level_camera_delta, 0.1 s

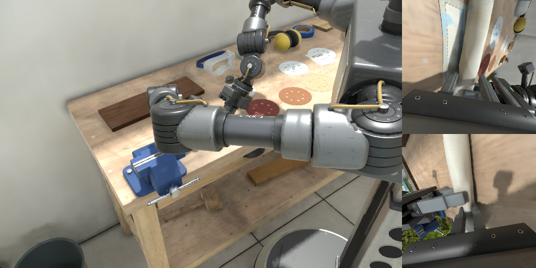R 38 691 859, -51 79 -35, 65 61 45, 16. L 7 692 886, 68 57 46, 47 -82 32, 46. Base. Camera 732, -3 65 76, 100 5 0

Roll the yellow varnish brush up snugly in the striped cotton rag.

R500500500501500499498 L496496496500499500507 B500500500
